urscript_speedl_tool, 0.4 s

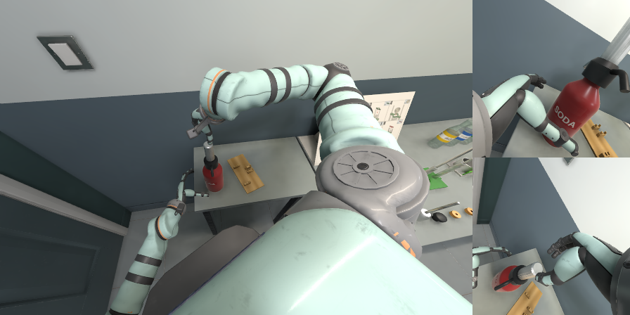R -84 340 325, 1 100 -1, -61 1 80, 43, tips 13 11 104, 17 67 105, 4 67 105. L -125 568 291, 79 28 55, 57 1 -82, 81, tips 13 25 95, 18 -104 94, 4 -104 97. Base. Head -36 52. Camera 668, 2 81 59, 100 -3 0

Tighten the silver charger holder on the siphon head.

speedl(in_tool([0.008, -0.020, -0.059, -0.01, -0.01, -0.27]), a=5) # right
rq_move(121) # right
set_thumb([0.000, 0.000, 0.000]) # right
set_index([0.000, 0.000, 0.000]) # right
set_middle([0.000, 0.000, 0.000]) # right
speedl(in_tool([0.012, 0.024, -0.107, 0.00, 0.00, 0.00]), a=5) # left
rq_move(0) # left
set_thumb([0.000, 0.000, 0.000]) # left
set_index([0.000, 0.002, 0.003]) # left
set_middle([0.000, 0.000, 0.000]) # left
set_base([0.000, 0.000, 0.000])
set_head([0.00, 0.00])
